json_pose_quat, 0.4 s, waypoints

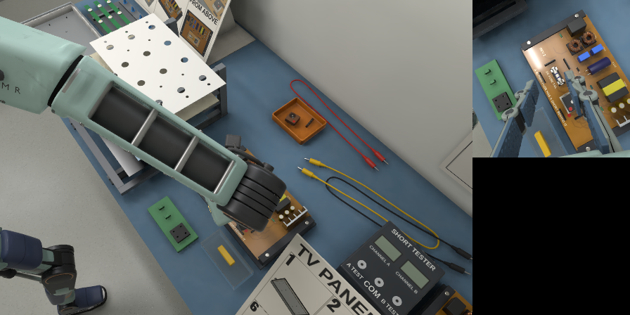R 608 -6 100, -1 44 -90, 99 13 5, 44. Base. Camera 545 -308 754, 13 50 -85, 97 -26 0
{"arm": {"position": [0.608, -0.006, 0.100], "rotation": [0.153, -0.636, -0.738, -0.168], "gripper": 0.044}, "base": [0.000, 0.000, 0.000]}

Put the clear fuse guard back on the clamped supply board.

{"arm": {"position": [0.592, -0.046, 0.103], "rotation": [0.135, -0.759, -0.580, -0.264], "gripper": 0.060}}
